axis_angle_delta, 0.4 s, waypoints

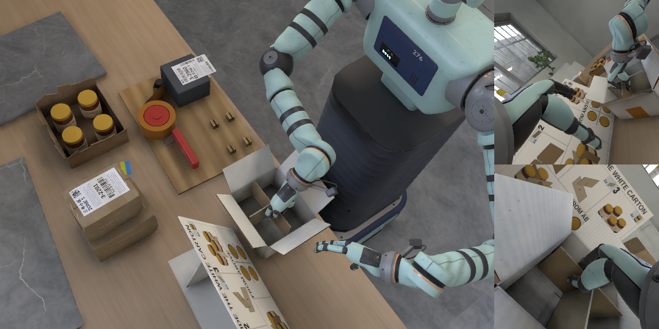R 524 101 87, 7 3 -100, 100 5 7, 0, tips 12 33 104, 16 42 105, 3 43 105. L 524 292 236, 24 -35 -91, -51 75 -42, 81, tips 13 10 103, 18 -89 104, 3 -89 105. Base. Camera 955 411 1282, -33 -35 -88, -82 57 8

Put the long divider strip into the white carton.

right position: -0.1 0.0 -2.3; rotation: 0.73 -0.61 0.32 0.2; gripper: 0.0; thumb: 0.2 1.8 -0.8; index: 0.0 -1.4 -0.6; middle: 0.0 -0.5 -0.3
left position: 0.0 0.0 0.0; thumb: 0.0 0.0 0.0; index: 0.0 0.0 0.0
base: 0.0 0.0 0.0
